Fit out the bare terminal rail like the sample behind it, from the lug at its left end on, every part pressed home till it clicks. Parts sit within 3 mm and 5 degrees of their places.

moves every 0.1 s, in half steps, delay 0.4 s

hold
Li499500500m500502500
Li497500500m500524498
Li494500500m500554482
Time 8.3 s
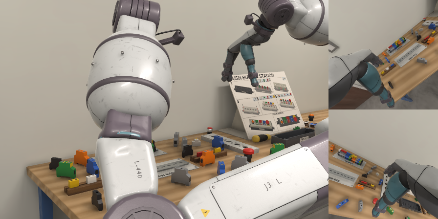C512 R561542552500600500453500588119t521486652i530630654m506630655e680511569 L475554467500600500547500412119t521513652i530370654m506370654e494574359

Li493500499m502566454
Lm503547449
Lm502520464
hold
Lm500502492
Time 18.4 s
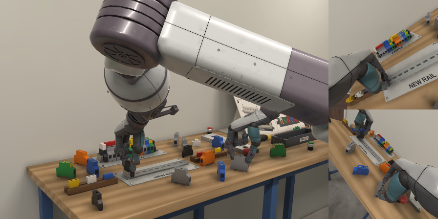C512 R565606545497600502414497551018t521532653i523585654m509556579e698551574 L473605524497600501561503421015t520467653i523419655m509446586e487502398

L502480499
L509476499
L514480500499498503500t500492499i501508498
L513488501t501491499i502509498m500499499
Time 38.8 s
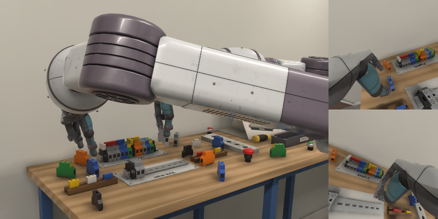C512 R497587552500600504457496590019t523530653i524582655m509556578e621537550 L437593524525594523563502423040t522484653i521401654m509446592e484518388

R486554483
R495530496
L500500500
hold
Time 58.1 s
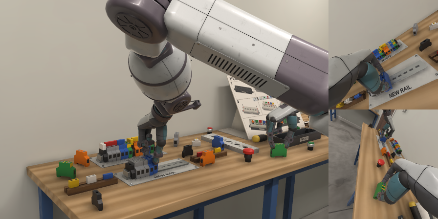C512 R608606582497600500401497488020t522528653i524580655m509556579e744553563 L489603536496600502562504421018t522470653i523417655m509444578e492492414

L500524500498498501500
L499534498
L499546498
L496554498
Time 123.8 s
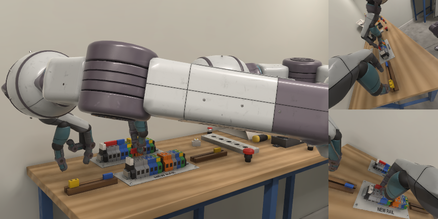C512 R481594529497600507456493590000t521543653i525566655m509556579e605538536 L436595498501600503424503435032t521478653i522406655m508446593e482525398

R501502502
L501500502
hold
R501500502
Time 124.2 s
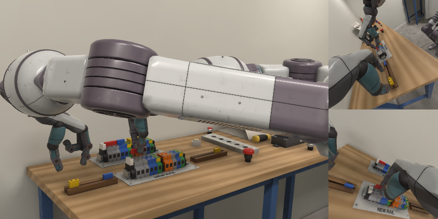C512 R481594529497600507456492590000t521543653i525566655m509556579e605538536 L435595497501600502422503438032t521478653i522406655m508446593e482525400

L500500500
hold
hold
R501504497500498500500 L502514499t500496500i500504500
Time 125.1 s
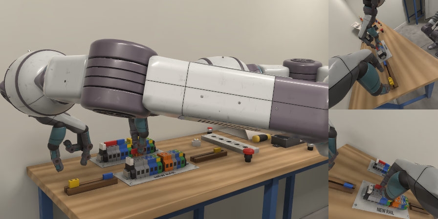C512 R481595529497600507455492589000t521543653i525566655m509556579e606539537 L435597497501600502422502438029t521476653i522408655m508446593e481526400

L503520498t500496500i501507500
L502512499t500496500i500507500
Rt504517495i503483493 Lt500495500i500507500
Lt500496499i500505498
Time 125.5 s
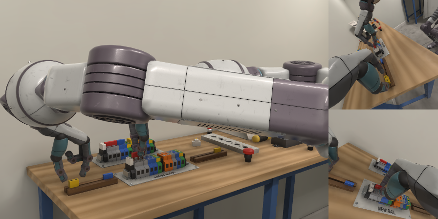C512 R481597529497600507455492589000t522543653i525566655m509556579e606540537 L436605496501600502421502438018t521470653i523417655m508446593e481528400

Lt501489497i502511496m500500497
Lt502483495i503516494m500501496
Lt502482495i503517494
Lt502481495i503517494m500500496
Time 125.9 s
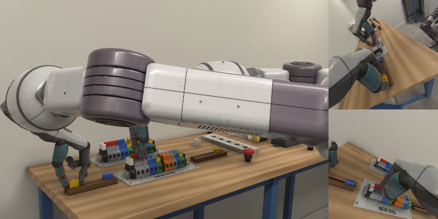C512 R481598529497600507455492589000t522543653i525566655m509556579e606540537 L436607496501600502421502438013t521467654i523423656m508446593e481529400

Lm500500496
R499498498 L499500498t501482496m500500496
Lm500500496
hold
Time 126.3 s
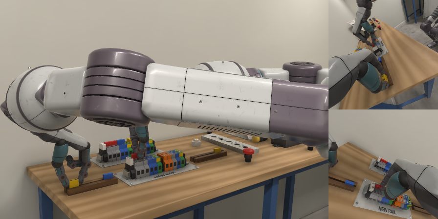C512 R481598529497600507455492589000t522543653i525566655m509556579e606540537 L436607496501600502421502438011t521466653i524424655m508447589e481529400

Lt503482495i502517495m500500496
hold
R500502500t502509498i502491497 Lt504481495m500499497
Rt499500500i500499500
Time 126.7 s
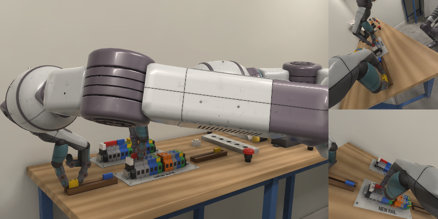C512 R481598528497600507455492589000t522543653i525566655m509556579e606540536 L436607496501600502421502438011t520466653i524424655m509446584e481529400

R500504500t500499500i500501500
R500504500
R500504500t501500499i500500499
R500504500t501499500i500501500
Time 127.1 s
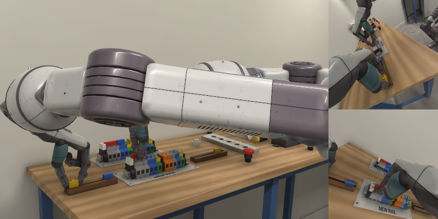C512 R481598528497600507455492589000t522543653i525567655m509556579e606540536 L436607496501600502421502438011t521466653i524423655m509445580e481529400

R500502500t500495500i499505500m500500501
R500498500t500493500i499510499m500501504
R500486500t500496500i499508500m500500506
R500468500t500499500m500499506
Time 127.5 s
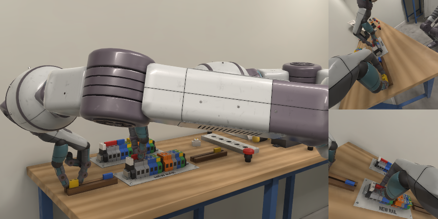C512 R481599528497600507455492589001t522541653i525568655m509556579e606541536 L436607496501600502421502438011t521466653i524423655m509445579e481529400

R502464496t500502500m500496507
R507478488t500503500m500498506
R509494482m500500506e501490502
R511502478m500501503e501492502 L500500500
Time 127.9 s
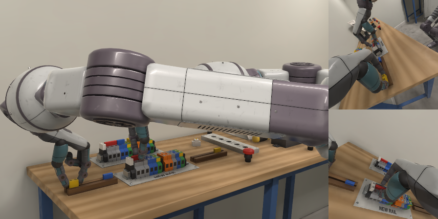C512 R481597528497600507455492589011t522535653i524577655m509556584e606540536 L436607496501600502421502438011t521466653i524423655m509445579e481529400

R511510480m500501502
R505518489
R502526499
R500530500
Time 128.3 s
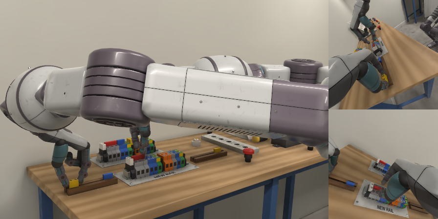C512 R482593526496600507455492589007t522538653i524578655m509554592e606537537 L436607496501600502421502438011t521466653i524423655m509445579e481529400

R500528500
R500536500
R500542500
R500542500
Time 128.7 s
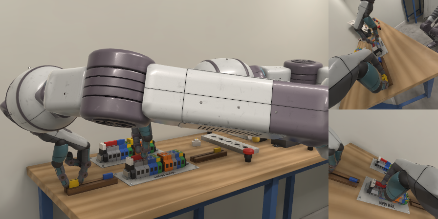C512 R483596524496600507455492589007t522538653i524577655m509554593e606540537 L436607496501600502421502438011t521466653i524423655m509445579e481529400

R498534501
R498520501e498498497
R498504501
R500488500
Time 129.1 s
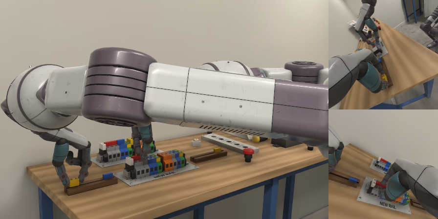C512 R483597524494599509455489589007t522538653i523578655m509554593e607541537 L437607496501600502421502438011t521466653i524423655m509445579e481529400

R500480500
hold
hold
hold
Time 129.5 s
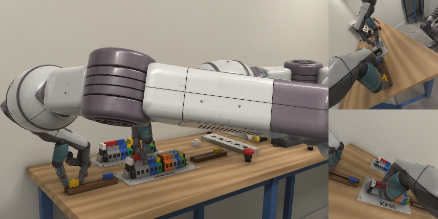C512 R483596524496600508455491589007t522538653i523578655m509554593e607539537 L436607496501600502421502438011t521466653i524423655m509445579e481529400

hold
R517500515t499496500i499504500 L500476500
R539500532t499493500i499507500 L503448501
R566502554t500493500i499507500e561496558 L509414506500494500500
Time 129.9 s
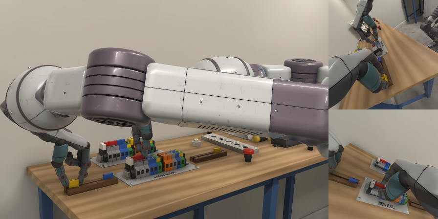C512 R483594524496600507455492589007t522538653i523578655m509554593e606538537 L436607496501600502421502438011t521466653i524423655m509445579e481528400

R582502567e578494568 L520398515498486501500
R592502578e593494572 L540420531498472501500
R596504580t500499500e598500569 L559460544500456500500
R596504580e602502564 L567490549500448500500
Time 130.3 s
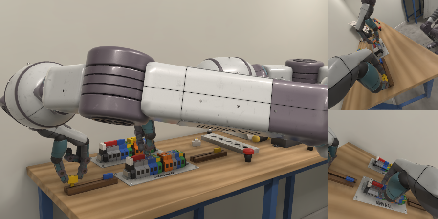C512 R489594528497600507455492589014t521533653i523583655m509554593e614538544 L436600496501600502422502438011t521466653i524423655m509445579e482525398

R595506578e604500557 L568500550502446499500
R596504580499498498500e602500549 L569502552503446501500
R596504580e605502544 L571502554503448501500
R596504580e606502539 L572502552503448501500
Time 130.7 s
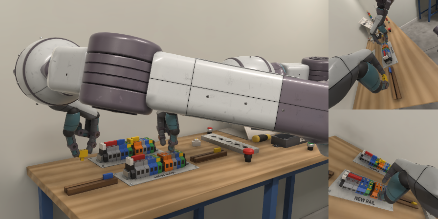C512 R509595545496600507455492589019t521531653i522585655m509554593e635538559 L446586503500600501440501420011t522466653i524423655m509445579e483522388

R593504579e604500531 L569500552503448501500
R586504572e597502526 L564502548503450501500e511444512
R577502563e587502518 L560502546503454501500e515428529
R564504551e571502512 L558504543502456499500
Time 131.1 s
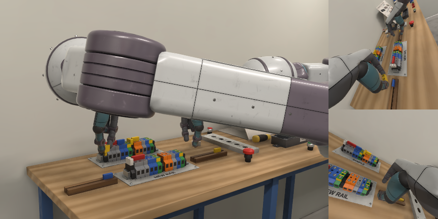C512 R529596561496600507454492588019t521530653i522585655m509554593e658538569 L460586514499600501475501403011t522466653i524423655m509445579e485519383

R544502540 L555502542502456499500
R530502526 L554502540500456500500e523424559
R515502511 L557502541501456502500e516452562
R505500504 L558502543501456502500e507480563
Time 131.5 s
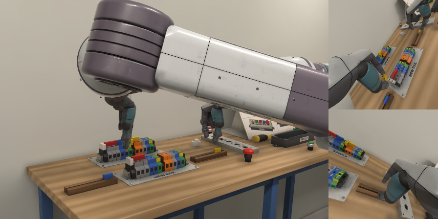C512 R547597576496600507454492588019t521530653i522585655m509554593e677538573 L474586525499600502510502401011t522466653i524423655m509445579e488505388

L554510543501456502500e505486572
L549524539500460500500
L534534528502474499500
L514540510
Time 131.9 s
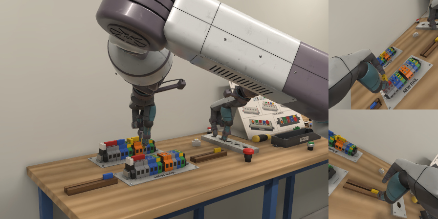C512 R553597581497600506454493588019t521530653i522585655m509554593e682539574 L486586534498600502541503409011t522466653i524423655m509445579e491494401

L502530499500498500500
hold
hold
hold
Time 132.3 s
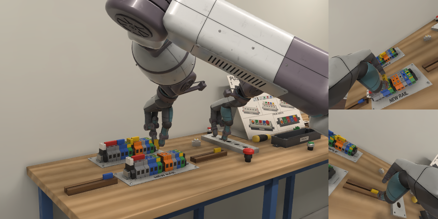C512 R553597581497600506454493588019t521530653i522585655m509554593e682539574 L495592541498600502562503421011t522466653i524423655m509445579e492492414

hold
hold
L499502498
L501504497
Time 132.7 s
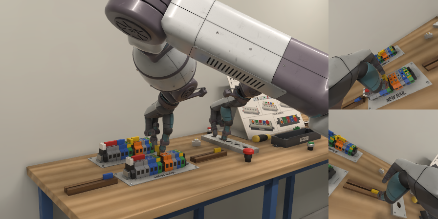C512 R553597581497600507454493588019t521530653i522585655m509554593e682539574 L495594541498600502562503421011t522466653i524423655m509445579e492493415

L502508499
L500512500
L500514500
L500514500
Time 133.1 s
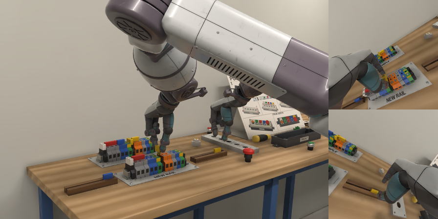C512 R553597581497600507454493588019t521530653i522585655m509554593e682539574 L495595540498600502562503421011t522466653i524423655m509445579e492493414

L500508500
hold
hold
hold
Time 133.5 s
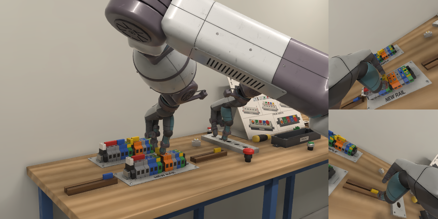C512 R553597581497600507454493588019t521530653i522585655m509554593e682539574 L495597540498600502562503421011t522466653i524423655m509445579e491494415

R497516499502502499500t500503500i501495500 L500508500t501491498i501509498
R494530499502506499500t500505500i501494500 Lt500499500i500501500
R494538499500506500500i501494500e487516499 L499510498t500501500i500499500
R496538501500506500500t500504500i501494500e490514500 Lt500501500
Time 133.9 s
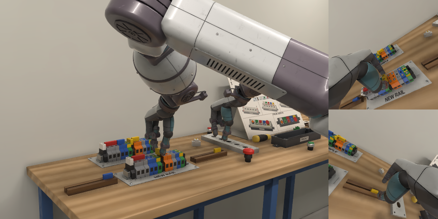C512 R553597581497600507454493588019t521530653i522585655m509554593e682539574 L495597540498600502562503421011t521466653i524423655m509445579e491494415

R497536499t500503500i501494500e492516498 L500502500t500501500
R498530497t500503500i501494500e494516499 Lt500501500i500499500
R496518498t499504500i500494500e497510499 Lt500505500i499495500m500500501
R499514498t499504500i500494500e497508499 L500498500500498500500t500507500i498490499m500501506
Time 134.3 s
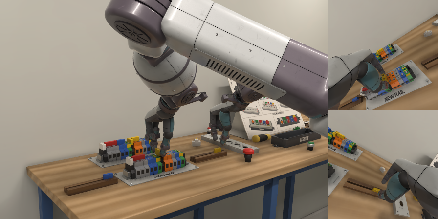C512 R552603581497600507457492590011t522535653i524579655m509554593e679542574 L495599540498600502562503421014t521467653i523421656m509445579e491495416

Rt500504500i501494500 L500474500t500504500i499493499m500501505
R500502500t500504500i501494500 L502456499t500501500m500500509
Rt500504500 L508462490t500498500m500500508
Rt500503499i500495498 L515484480t500497500m500500503
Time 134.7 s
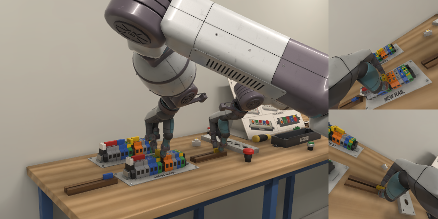C512 R551609580497600507458492590004t521539653i524572655m509554593e678545573 L495599540498600502562503421018t521471653i523418655m509445580e491494416

Rt501509497i502489496m500500497 L520500472t500498500i500501500m500500503
Rt502516495i503483493m500499496 L521508471
Rt502517494i503483493 L514516481
Rt502518494i503482493m500500496 L505524494m500499502
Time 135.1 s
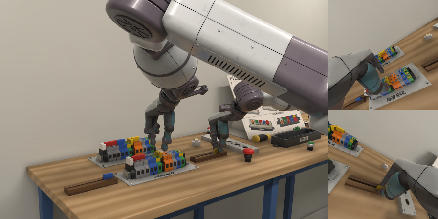C512 R551609580497600507458492590000t521542654i525568656m509554593e678545573 L496592539498600503562503422023t521472653i522412655m509446590e492491412

Rm500500496 L502530499
Rm500500496 L500530500
Rt502516495m500500496 L501532497
L501538497
